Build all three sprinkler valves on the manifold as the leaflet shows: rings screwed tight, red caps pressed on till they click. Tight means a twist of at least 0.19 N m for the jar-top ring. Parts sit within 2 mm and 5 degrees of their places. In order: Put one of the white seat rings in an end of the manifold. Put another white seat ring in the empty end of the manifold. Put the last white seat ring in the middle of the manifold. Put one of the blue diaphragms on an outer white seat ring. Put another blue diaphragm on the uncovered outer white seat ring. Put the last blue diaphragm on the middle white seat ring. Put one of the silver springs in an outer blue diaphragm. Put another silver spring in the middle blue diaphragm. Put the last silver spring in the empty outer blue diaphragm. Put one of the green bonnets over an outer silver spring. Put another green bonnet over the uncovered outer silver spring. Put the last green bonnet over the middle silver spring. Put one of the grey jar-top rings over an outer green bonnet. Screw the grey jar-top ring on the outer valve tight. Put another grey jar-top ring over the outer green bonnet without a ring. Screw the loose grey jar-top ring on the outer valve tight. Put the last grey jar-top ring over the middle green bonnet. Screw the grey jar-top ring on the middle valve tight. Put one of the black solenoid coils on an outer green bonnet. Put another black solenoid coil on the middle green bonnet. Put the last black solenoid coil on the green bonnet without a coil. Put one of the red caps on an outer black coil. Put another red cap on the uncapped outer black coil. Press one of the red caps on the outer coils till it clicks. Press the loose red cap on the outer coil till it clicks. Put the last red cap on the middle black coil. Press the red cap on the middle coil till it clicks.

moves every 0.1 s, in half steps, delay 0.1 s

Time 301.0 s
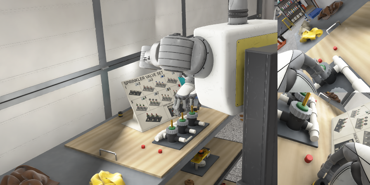C517 R573674698500600500411500455029t514526634i525571635m507571635r489544571e632582646 L546648629500600501566500575063t512489634i525410636m507410635r489457568e510567588

Ri500495500m500495500 L502478475500470500500e488478502
Rt501504500i500495500m500495500 L502480464500456500500r500500501e476492496
Rt500502500i500499500m500499500 L504482456498446499500e465498491
Rt501509498i499497499m500497498r500500498 L504482454498438499500
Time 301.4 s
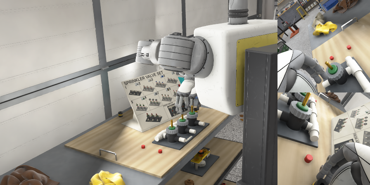C517 R573674698500600500411500455023t515528634i526567636m507567636r489544571e632582646 L547643624500600501546499589063t512489634i526410636m507410635r489456571e507562588

Rt501516496i499494498m499495497r500500497 L504482454498436499500
Rt502518495i499493497m499493497r500500497 L504482454498436499500
Rt501518495i499491497m499491497r500500497 L506484455499436497500e441498479
Rt501517496r500500497 L506484455499436497500e436504473
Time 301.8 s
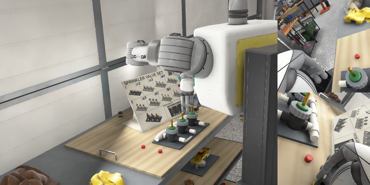C517 R573674698500600500411500455020t515530634i526567635m506567635r489544568e632582646 L548640615499600501502499600063t512489634i526410636m507410635r489457571e495561585

Rt501516496r500500497 L504484456499436497500e432514467
Rt501516496r500501497 L504486456499436497500
R500494496t501517495r500501497 L504486454499434497500
R500484496t501517495r500501497 L505484452498436499500
